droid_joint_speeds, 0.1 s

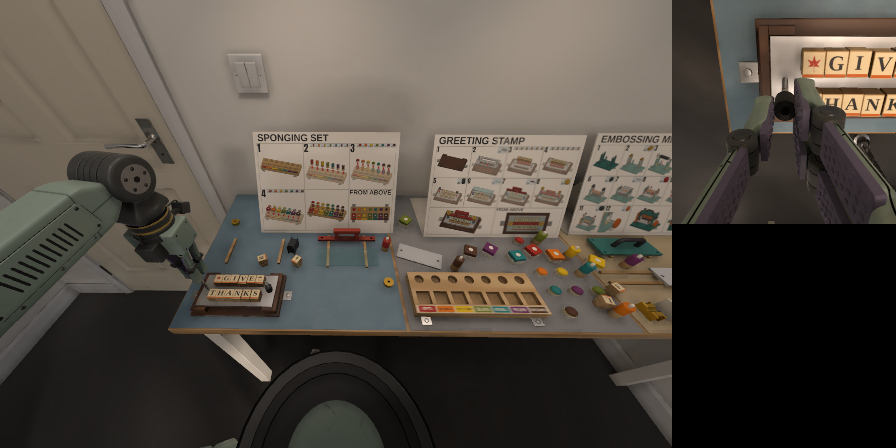R joints -108 103 77 116 73 96 -9, 507 315 111, 0 0 -100, -2 -100 0, 13. Torso joints 608. Base. Head 0 46. Camera 237 0 539, 70 0 -72, 0 -100 0

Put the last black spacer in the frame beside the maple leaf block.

[0.00, -0.03, 0.04, 0.01, 0.04, -0.02, 0.01, 0.93, 0.000, 0.000, 0.000, 0.00, 0.00, 0.00]
